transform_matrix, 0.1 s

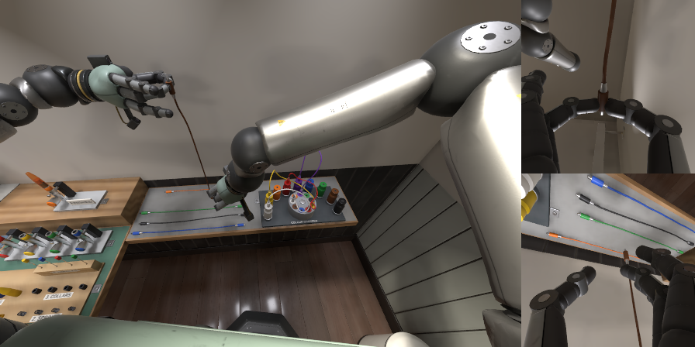R 474 137 1054, 40 33 -85, -64 77 0, 29, tips 0 -24 145, 23 41 147, 0 23 147, -23 41 147. L 510 226 1373, 15 -99 0, 99 15 1, 5, tips 0 6 129, 23 -79 145, 0 -17 130, -23 -89 140. Base. Camera 135 9 1513, 69 6 -72, 8 -100 0
right matrix: -0.656 -0.637 0.405 0.474 -0.545 0.771 0.331 0.137 -0.523 -0.003 -0.852 1.054; gripper: 0.029; thumb: 0.000 -0.024 0.145; index: 0.023 0.041 0.147; middle: 0.000 0.023 0.147; ring: -0.023 0.041 0.147
left matrix: 0.005 0.988 0.154 0.510 0.006 0.154 -0.988 0.226 -1.000 0.005 -0.005 1.373; gripper: 0.005; thumb: 0.000 0.006 0.129; index: 0.023 -0.079 0.145; middle: 0.000 -0.017 0.130; ring: -0.023 -0.089 0.140
base: 0.000 0.000 0.000

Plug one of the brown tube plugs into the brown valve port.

right matrix: -0.656 -0.637 0.405 0.474 -0.545 0.771 0.331 0.148 -0.523 -0.004 -0.853 1.048; gripper: 0.030; thumb: 0.000 -0.025 0.145; index: 0.023 0.042 0.147
left matrix: 0.005 0.988 0.154 0.510 0.007 0.154 -0.988 0.226 -1.000 0.006 -0.006 1.373; gripper: 0.000; thumb: 0.000 -0.011 0.116; index: 0.023 -0.080 0.145; middle: 0.000 0.010 0.112
